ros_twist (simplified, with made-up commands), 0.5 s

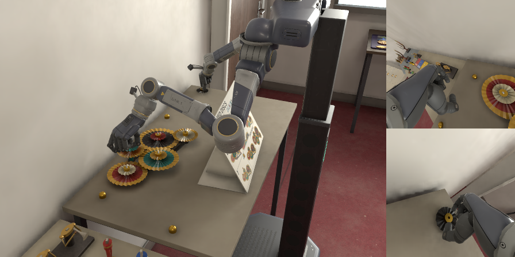R 551 -487 812, 0 1 -100, 54 -84 0, 19, tips 17 23 106, 17 71 108, 6 44 74, -10 40 66, -22 39 60. L 444 480 1004, -1 0 -100, -54 -84 0, 19, tips 16 -23 107, 17 -71 108, 6 -43 74, -10 -40 66, -21 -39 59. Base. Camera -201 1402 1735, 34 -79 -50, -92 -40 0

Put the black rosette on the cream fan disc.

right_twist: {linear: {x: 0.000, y: -0.001, z: -0.021}, angular: {x: 0.00, y: 0.00, z: 0.00}}
right_gripper: {position: 0.018}
right_thumb: {thumb_x: 0.001, thumb_y: 0.004, thumb_z: 0.000}
right_index: {index_x: 0.001, index_y: -0.004, index_z: 0.000}
right_middle: {middle_x: 0.000, middle_y: 0.000, middle_z: 0.000}
right_ring: {ring_x: 0.000, ring_y: 0.000, ring_z: 0.000}
right_little: {little_x: 0.000, little_y: 0.000, little_z: 0.000}
left_twist: {linear: {x: 0.000, y: 0.000, z: 0.000}, angular: {x: 0.00, y: 0.00, z: 0.00}}
left_gripper: {position: 0.019}
left_thumb: {thumb_x: 0.000, thumb_y: 0.000, thumb_z: 0.000}
left_index: {index_x: 0.000, index_y: 0.000, index_z: 0.000}
left_middle: {middle_x: 0.000, middle_y: 0.000, middle_z: 0.000}
left_ring: {ring_x: 0.000, ring_y: 0.000, ring_z: 0.000}
left_little: {little_x: 0.000, little_y: 0.000, little_z: 0.000}
cmd_vel: {linear: {x: 0.000, y: 0.000}, angular: {z: 0.000}}
